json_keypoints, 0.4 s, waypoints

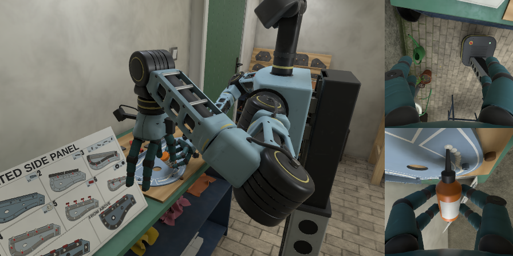R 417 1 898, 44 78 -44, -87 49 0, 29, tips 19 -23 130, 19 23 131, -19 23 131, -19 -23 131. L 272 410 1123, 0 0 -100, 0 -100 0, 112, tips 19 66 131, 19 -66 131, -19 -66 131, -19 66 131. Base. Camera 16 884 1444, 31 -87 -38, -93 -35 5
{"right": {"points": [364.5, -93.5, 950.7, 439.0, -11.6, 898.2, 396.0, 12.7, 898.2], "thumb": [18.7, -22.8, 130.3], "index": [18.6, 22.8, 130.6], "middle": [-18.6, 23.4, 130.7], "ring": [-18.6, -22.6, 130.6]}, "left": {"points": [272.5, 410.4, 1243.2, 272.3, 344.4, 1123.2, 272.2, 476.1, 1123.1], "thumb": [18.6, 66.1, 131.0], "index": [18.6, -66.1, 131.1], "middle": [-18.6, -66.1, 131.1], "ring": [-18.6, 66.1, 131.0]}, "base": [0.0, 0.0, 0.000]}

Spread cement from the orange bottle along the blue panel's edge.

{"right": {"points": [374.3, -126.7, 952.7, 439.5, -39.2, 899.9, 409.2, -23.3, 900.0], "thumb": [18.7, -2.7, 123.2], "index": [18.6, -13.8, 111.2], "middle": [-18.6, -13.0, 111.6], "ring": [-18.6, 13.3, 110.7]}, "left": {"points": [272.4, 410.2, 1243.2, 272.1, 344.4, 1123.1, 272.1, 476.1, 1123.3]}}
